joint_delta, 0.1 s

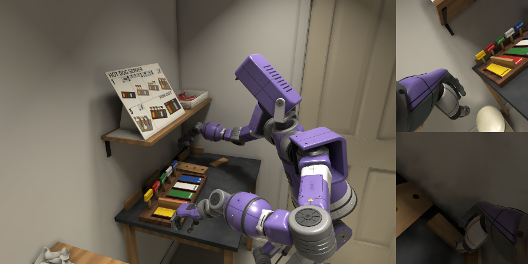R joints 43 56 11 57 34 -52 -3, 460 -719 73, -6 -26 -96, 86 -50 8, 31, tips 15 24 125, 21 70 125, 4 70 126, -12 71 122. L joints 102 66 -95 124 36 -37 53, 505 147 142, 22 -13 -97, -84 48 -26, 25, tips 15 -27 124, 21 -67 125, 4 -67 126, -13 -67 122. Torso joints 425. Base. Camera 523 907 792, -9 -94 -34, -99 11 -2

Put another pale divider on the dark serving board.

R499498499497499505500500t500500500i500501501 L500500500500500500500501t500500500i500501500m500500500 B500500500
